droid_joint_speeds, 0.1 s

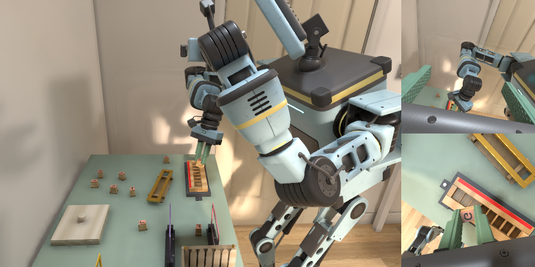R joints 108 45 -94 134 -114 77 60, 400 -123 113, 28 18 -94, 52 -85 -1, 19. L joints 105 24 -30 85 -54 83 -29, 464 58 530, -25 -94 -22, -97 25 2, 110. Torso joints 438. Base. Camera 737 743 651, -32 -85 -42, -94 34 4

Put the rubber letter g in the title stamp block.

[0.11, 0.69, -0.07, 0.08, 0.45, -0.45, -1.62, 0.91, 0.03, -0.01, 0.00, 0.00, 0.00, 0.00, 0.01, 0.00, -0.005, 0.000, 0.000, 0.00]
